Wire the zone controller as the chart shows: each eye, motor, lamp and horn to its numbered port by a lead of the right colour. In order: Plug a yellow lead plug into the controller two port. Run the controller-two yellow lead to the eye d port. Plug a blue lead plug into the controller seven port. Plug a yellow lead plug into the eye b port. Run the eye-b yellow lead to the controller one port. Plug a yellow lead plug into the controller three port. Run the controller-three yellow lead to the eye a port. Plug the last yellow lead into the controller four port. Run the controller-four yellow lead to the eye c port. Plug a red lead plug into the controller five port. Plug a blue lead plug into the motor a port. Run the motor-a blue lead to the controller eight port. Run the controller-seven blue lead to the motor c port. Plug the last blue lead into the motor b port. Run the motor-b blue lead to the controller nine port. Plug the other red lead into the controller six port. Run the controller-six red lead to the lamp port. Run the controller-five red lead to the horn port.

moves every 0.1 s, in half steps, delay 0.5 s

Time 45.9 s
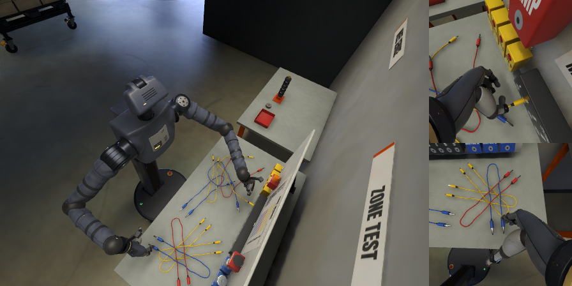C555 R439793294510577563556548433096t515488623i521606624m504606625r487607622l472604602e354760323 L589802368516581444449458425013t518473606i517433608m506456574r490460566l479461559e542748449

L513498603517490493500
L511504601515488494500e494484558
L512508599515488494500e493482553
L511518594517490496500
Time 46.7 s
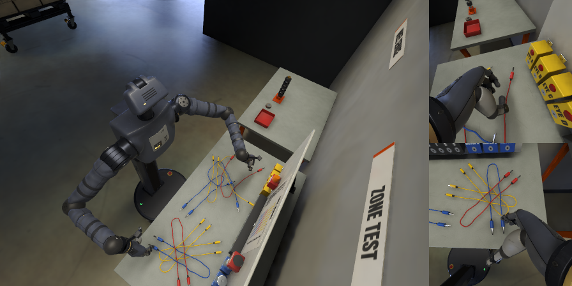C555 R439793294510577563556548433096t515488623i521606624m504606625r487607622l472604602e354760323 L595797411531589466458481411013t518473606i517433608m506456574r490460566l479461559e543742478

L507552563511494498500
L504546548508494497500
L504536534506496498500
L502524518e500500500
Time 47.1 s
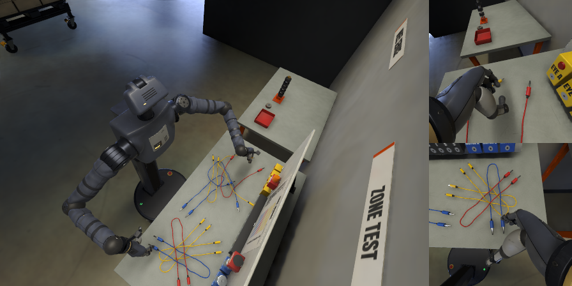C555 R439793294510577563556548433096t515488623i521606624m504606625r487607622l472604602e354760323 L597804430536591478463492407013t518473606i517433608m506456574r490460566l479461559e541741488

L502514506
L500504500
hold
hold
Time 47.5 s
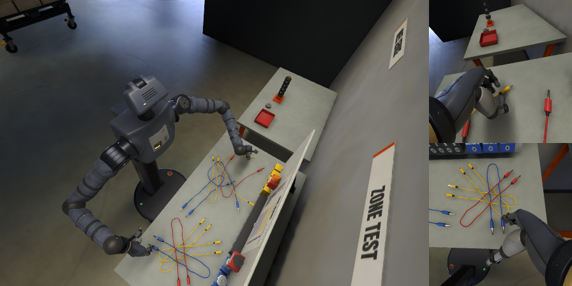C555 R439793294510577563556548433096t515488623i521606624m504606625r487607622l472604602e354760323 L599815443539591486467499406013t518473606i517433608m506456574r490460566l479461559e538743492

hold
L505508504500492500500
L509518506500484500500
L511530509500478500500
L515536511500476500500
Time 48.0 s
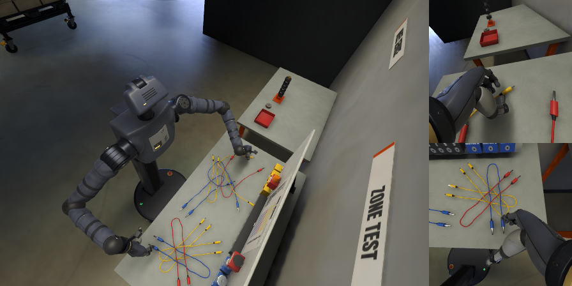C555 R439793294510577563556548433096t515488623i521606624m504606625r487607622l472604602e354760323 L599817444539591487467500405013t518473606i517433608m506456574r490460566l479461559e538744492

L511536509500482500500
L506532505500490500500
L501526502
L498518501
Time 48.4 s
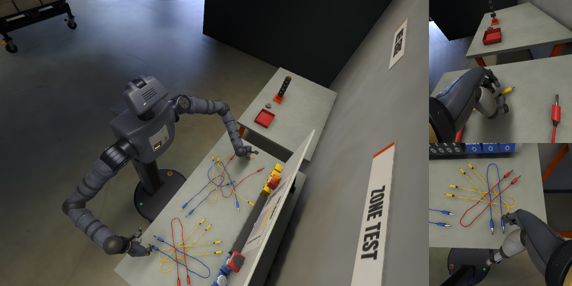C555 R439793294510577563556548433096t515488623i521606624m504606625r487607622l472604602e354760323 L600820445539591490475500403013t518473606i517433608m506456574r490460566l479461559e538745489

L500508500
L500504500
hold
hold
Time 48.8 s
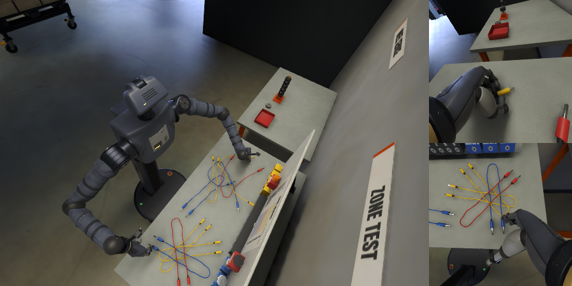C555 R439793294510577563556548433096t515488623i521606624m504606625r487607622l472604602e354760323 L602827447540591494486500401013t518473606i517433608m506456574r490460566l479461559e538750484

Lt500495500i501505500
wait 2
Li500505500
hold
Lt499499500i500505500
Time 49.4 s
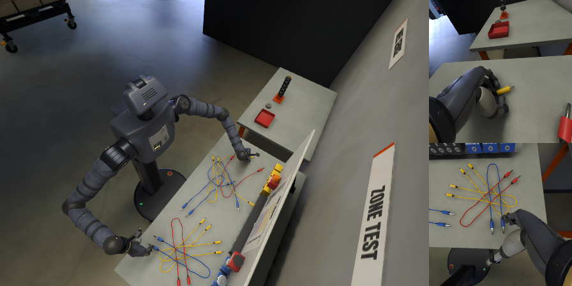C555 R439793294510577563556548433096t515488623i521606624m504606625r487607622l472604602e354760323 L602829447541591494486500401013t518472606i517433608m506456574r490460566l479461559e538751483

Lt499497500i500504500
Li500505500
Lt500497499i501504499r500500499
Lt501492497i502508496m500500497r500500497l500500498
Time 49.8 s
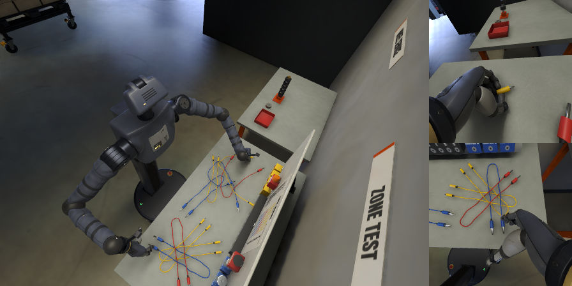C555 R439793294510577563556548433096t515488623i521606624m504606625r487607622l472604602e354760323 L602829447540591494486500401006t518468606i518438607m506456574r490460566l479461559e538751483

Lt501488494i502511493
Lm500500497r500500497l501500497
Li502511494m500500497r500500497
Lm500500497l501499498
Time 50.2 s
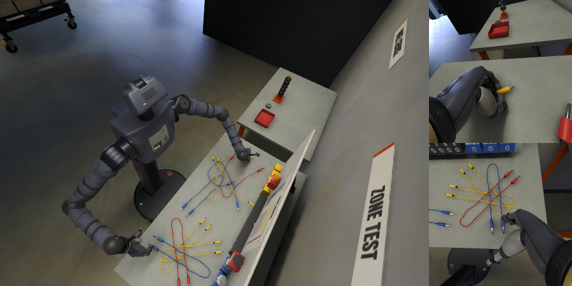C555 R439793294510577563556548433096t515488623i521606624m504606625r487607622l472604602e354760323 L602829447541591495486500401002t518467606i518442608m506456574r490460566l479461559e538751483

Lm500500497r500500497l500500498
hold
Lm500500497r500500497l500500498
L500498500
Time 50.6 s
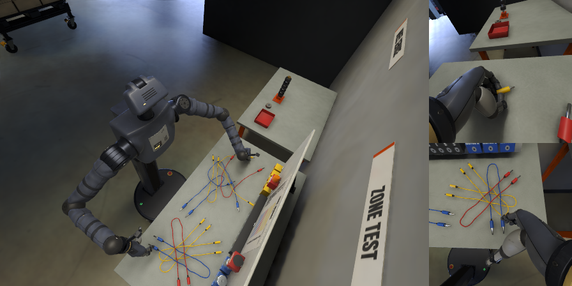C555 R439793294510577563556548433096t515488623i521606624m504606625r487607622l472604602e354760323 L602829447540591494486500401000t518465606i519444607m507456571r490460563l479461557e538751483

L500492500m500500497r500499498l500499498
L501478497498500501500t501491495i502509495m500499497r500499498l500499498
L500462493496500501500t500494497i501506497
L496448483493502500500t500496498i500505498r499499499l500499499
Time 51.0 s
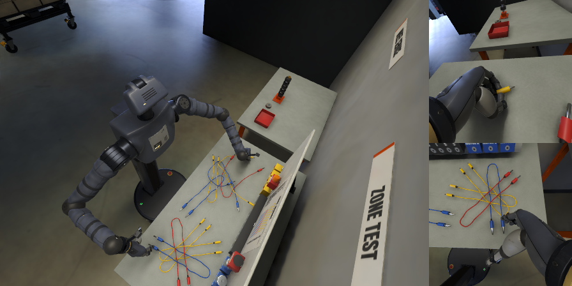C555 R439793294510577563556548433096t515488623i521606624m504606625r487607622l472604602e354760323 L602829447540591494486500401000t518465606i519444607m507456567r490460560l479460554e538751483

L495438472488506501500l500499499e508468522
L493432458481508501500i501505497r499499499
L490430446475510503500t501494497i502507496r500498499
L487436436471512503500t500495498i501506497
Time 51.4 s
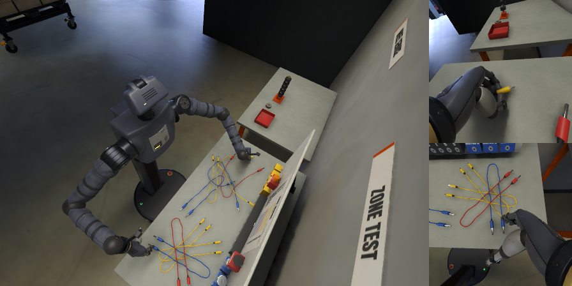C555 R439793294510577563556548433096t515488623i521606624m504606625r487607622l472604602e354760323 L602826447540591494486499401001t518465606i519443608m507456563r490459557l479459552e538750483

L486446427467512505500t501494497i501507496
L486464420464514508500t501495498i501506497
L484480414462516509500e503496498
L484494409461518510500
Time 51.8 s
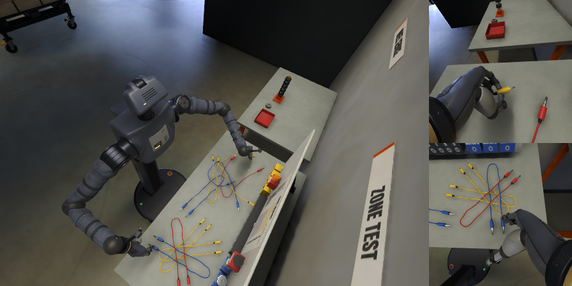C555 R439793294510577563556548433096t515488623i521606624m504606625r487607622l472604602e354760323 L601812439539590482482488402001t518466606i518443608m507455563r490458556l478458551e539744488

L483502408459518511500
L483512412463516513500t501493497i501507496
L484524416466514514500t501492496i501509495
L487534421469514514500t501491496i501510494
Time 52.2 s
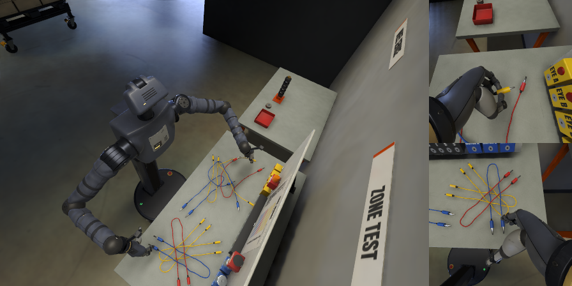C555 R439793294510577563556548433096t515488623i521606624m504606625r487607622l472604602e354760323 L597802422532584457474464410001t518466606i519443608m507455563r490457556l478458551e539741490

L492542428471512515500t501490495
L499544438477508513500t502489494i502511493
L510540447484506511500e503518454
L516530460490504507500e504512456
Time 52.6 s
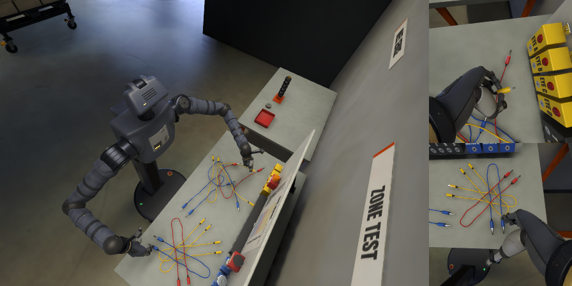C555 R439793294510577563556548433096t515488623i521606624m504606625r487607622l472604602e354760323 L593803402519571432468439427001t518466606i519443608m507455563r490457556l478458551e540744487

L521518474t501488494i502511494
L516510484t501490495i502510495
L512504492t500494497i501507497
L506502498t500495498i501506497
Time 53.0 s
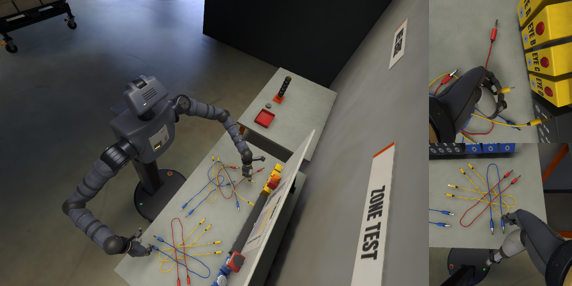C555 R439793294510577563556548433096t515488623i521606624m504606625r487607622l472604602e354760323 L592811386506558419470423443001t518465606i519444608m507455563r490457556l478458551e539751479

L503500501i501506497
hold
hold
hold
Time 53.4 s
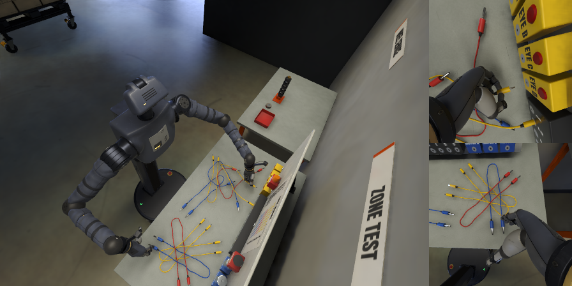C555 R439793294510577563556548433096t515488623i521606624m504606625r487607622l472604602e354760323 L595815381504556417471421446001t518465606i519444608m507455563r490457556l478458551e540753471

hold
hold
L506498498499502503500
L513498494501502504500
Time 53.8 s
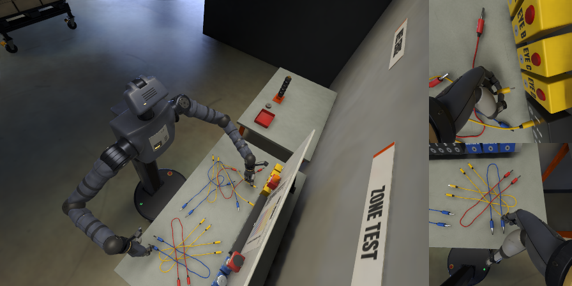C555 R439793294510577563556548433096t515488623i521606624m504606625r487607622l472604602e354760323 L596815381504556417471421446001t517466606i518443608m507455563r490457556l478458551e540753470

L522498490503504505500
L528498488505504507500
L526498489505504507500
L519498489
L513498494
L508498494
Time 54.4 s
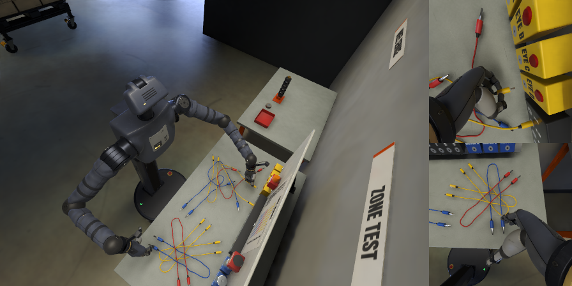C555 R439793294510577563556548433096t515488623i521606624m504606625r487607622l472604602e354760323 L597814380502556417472421446001t517466606i518443608m507455563r490457556l478458551e540752469

hold
hold
hold
Lt501492497i501508496
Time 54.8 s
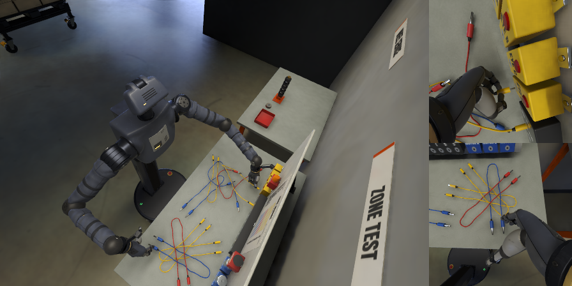C555 R439793294510577563556548433096t515488623i521606624m504606625r487607622l472604602e354760323 L602814378498558419473421444001t517466606i518443608m507455563r490457556l478458551e542751460

Lt501491496i502509495
Lt501490495i502510494
Lt501489495i502511494
Lt502490496i502510495
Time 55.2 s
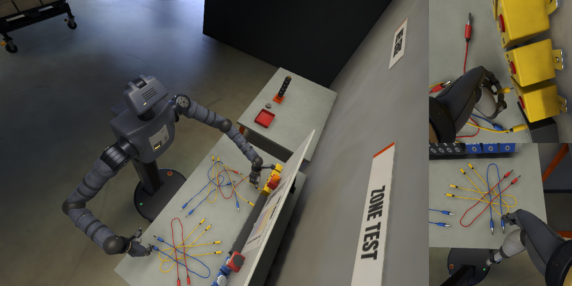C555 R439793294510577563556548433096t515488623i521606624m504606625r487607622l472604602e354760323 L603814377498558419473421444001t517466606i518443608m507455563r490457556l478458551e542751459

Lt501494498i501507497
L502500499t501493497
L503500498501500502500t501489494i502511493m500500501r500500501l500500501
L507498495t502486492i503514491
L510496493501500502500t503484491i504516490
L514496488t503482490i504517489m500500499r500500499
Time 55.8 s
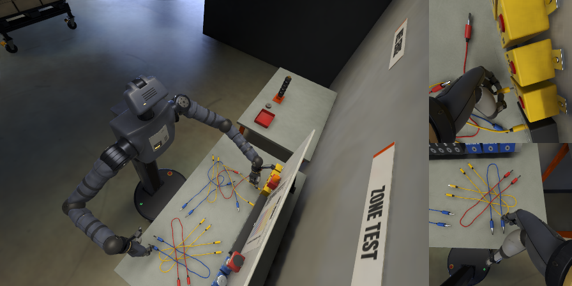C555 R439793294510577563556548433096t515488623i521606624m504606625r487607622l472604602e354760323 L603814377498558419473421444001t517465606i518443608m507455563r490457556l478458551e542751459

L517496486t504482489i504518488l501500499
L517496486
L517494486
R502502499 L518496483
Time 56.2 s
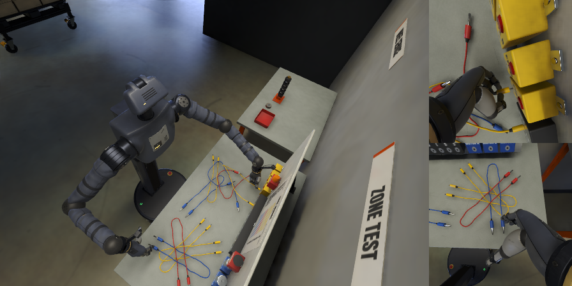C555 R439793294510577563556548433096t515488623i521606624m504606625r487607622l472604602e354760323 L604814377498559419474421444001t516465606i518443608m507455563r490457557l478458551e542751458

L514496485500502500500
hold
hold
hold
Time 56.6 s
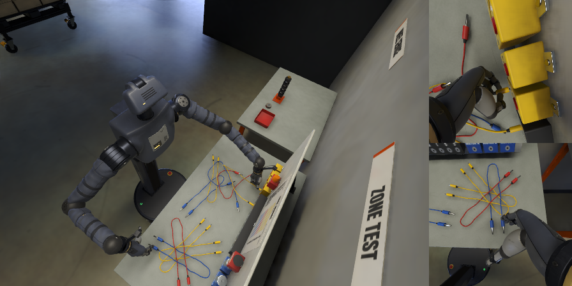C555 R438793294510577563557548433096t515488623i521606624m504606625r487607622l472604602e354760323 L605814376497559419475422443000t516464606i518443608m507455562r490457556l478458551e542750454

L502496496499500498500
L495498503
L495498503
R502500499 L497498502
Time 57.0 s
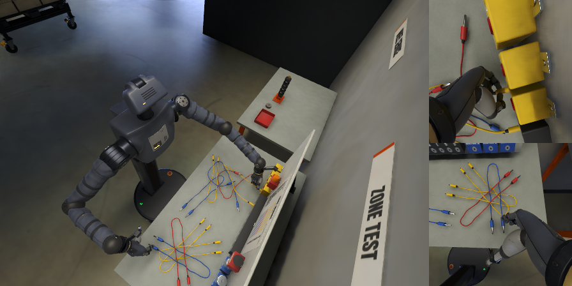C555 R438793295510577563557548433096t515488623i521606624m504606625r487607622l472604602e354760323 L606814375497559420475422443000t515464605i518443608m507455562r490457556l478458551e542749452

L497498502t503484491i504517490
Lt503482489i504518488
Ll499500500
Lt502488493i503511492m500500503r500501502l500501501
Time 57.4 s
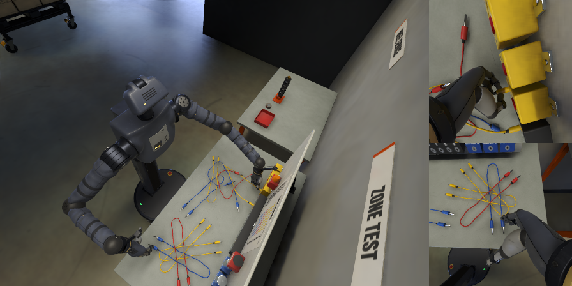C555 R439794294510577563556548433096t515488623i521606624m504606625r487607622l472604602e354760323 L605814376497559419474422444000t517465606i519443608m507455562r490457556l478458551e542750454

Lt500499499i500499498m500501506r500502506l501501503
Lt500507500i499490499m500501510r500501506l501502507
Lt500509501i499489500r500502508l500501505
Lt500509502i499490501r500501505l500501503
Lt500504500i499496500m500500503r500501503l500500502
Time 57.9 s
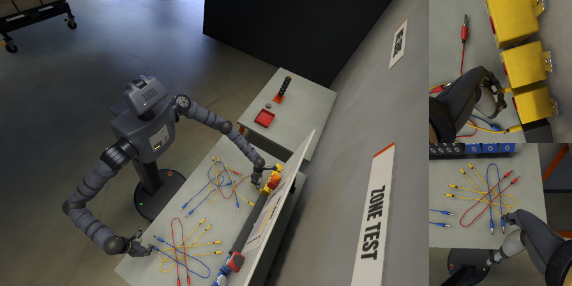C555 R439794294510577563556548433096t515488623i521606624m504606625r487607622l472604602e354760323 L605814376497559419474422444000t517465606i518444608m507455562r490457556l478458550e542750455

Li499500500r500500501
Li500501500l500500502
L500500500
L502500499
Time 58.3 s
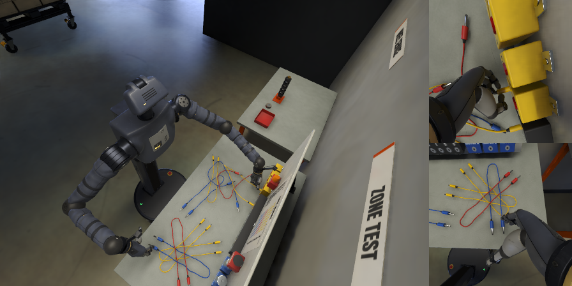C555 R439794294510577563556548433096t515488623i521606624m504606625r487607622l472604602e354760323 L605814376497559419474422444009t517470606i518435607m507457572r490459562l478460556e542750455

Ll501500501
L501498502
L501492509
L501486519
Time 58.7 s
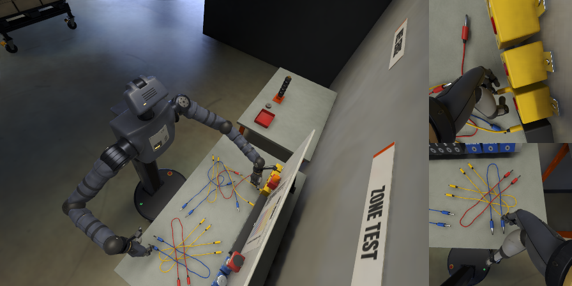C555 R439794294510577563556548433096t515488623i521606624m504606625r487607622l472604602e354760323 L605814376497559419474422444015t517474606i517432608m507457575r490460566l478461559e542750455

L498478528502502499500
L494470533503504498500
L483466524508512494500e507480542
L470466506514522488500
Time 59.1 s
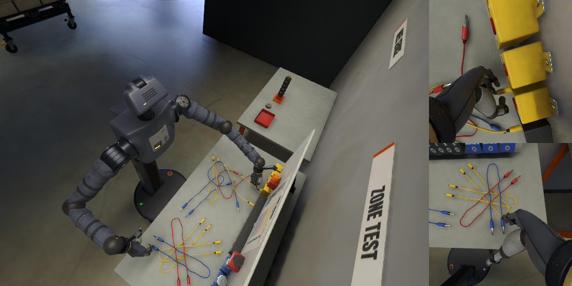C555 R439794294510577563556548433096t515488623i521606624m504606625r487607622l472604602e354760323 L605814376497559419474422444015t517474606i517432608m507457575r490460566l479461560e542750455

L456468482521532481500
L445474463526540475500
L440480452527544469500
L436488449528546466500
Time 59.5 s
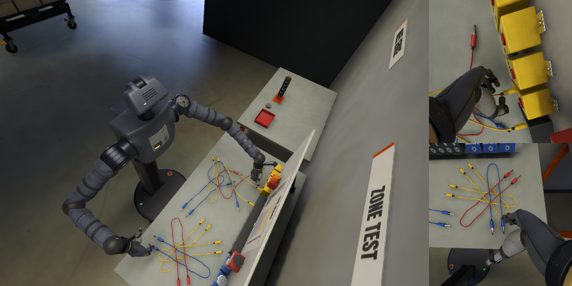C555 R439793294510577563556548433096t515488623i521606624m504606625r487607622l472604602e354760323 L604809382496561421472423442015t517474606i517432608m507457575r490460566l479461560e543749462

L435496448526546463500
L435504448522546461500e502498472
L436516449517546461500
L440526452514544464500
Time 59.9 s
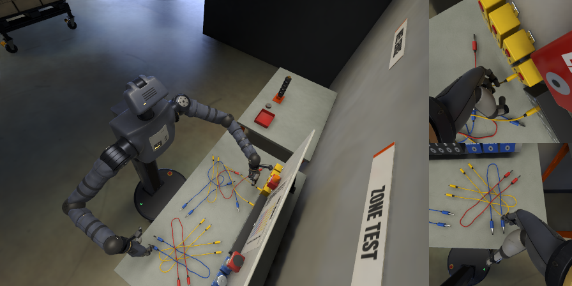C555 R439794294510577563556548433096t515488623i521606624m504606625r487607622l472604602e354760323 L594803378489574434446439442015t517474606i517432608m507457575r490460566l479461560e544745465

L445542455511538466500
L451548461507534468500
L460546470505526475500
L474538479502518482500e490516485
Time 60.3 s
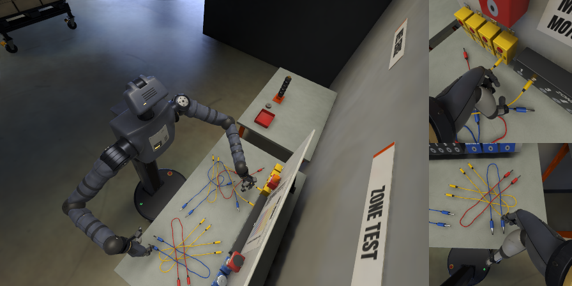C555 R439794294510577563556548433096t515488623i521606624m504606625r487607622l472604602e354760323 L580803368492587452415468457015t517474606i517432608m507457575r490460566l479461560e545744459

L488526489499510491500
L495516496499504496500
hold
hold
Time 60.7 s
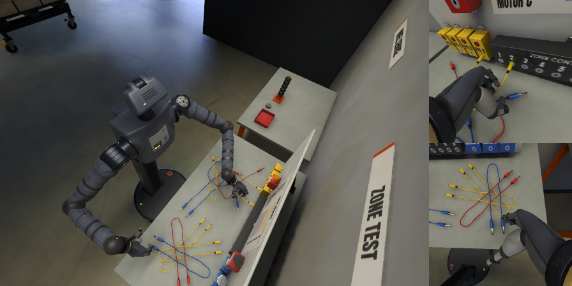C555 R439794294510577563556548433096t515488623i521606624m504606625r487607622l472604602e354760323 L570812359501591460402493482015t517474606i517432608m507457575r490460566l479461560e543749454

hold
hold
L505508497500496500500
L510518493501492502500
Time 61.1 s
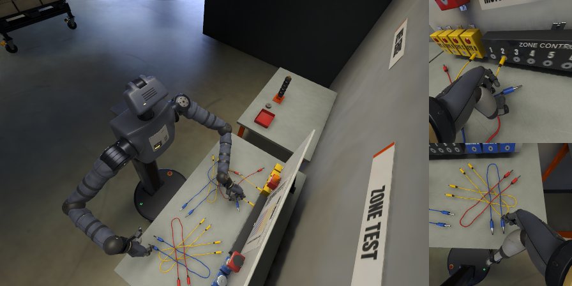C555 R439794294510577563556548433096t515488623i521606624m504606625r487607622l472604602e354760323 L567817357505591459401500488015t517474606i517432608m507457575r490460566l479461560e541751451

L515528487501490502500
L517534486500490500500
L512536489500492500500
L507532495
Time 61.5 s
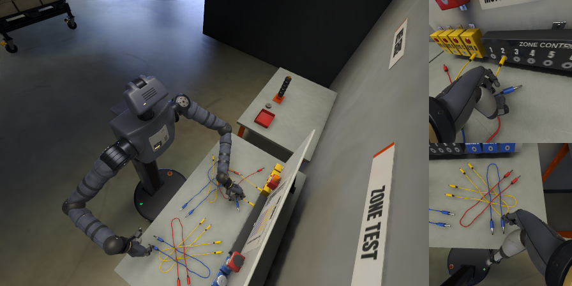C555 R439794294510577563556548433096t515488623i521606624m504606625r487607622l472604602e354760323 L567817357505591459401500487015t517474606i517432608m507457575r490460566l479461560e541752451

L503524498500498500500
L501518502i500501500
L500512500
R500500500
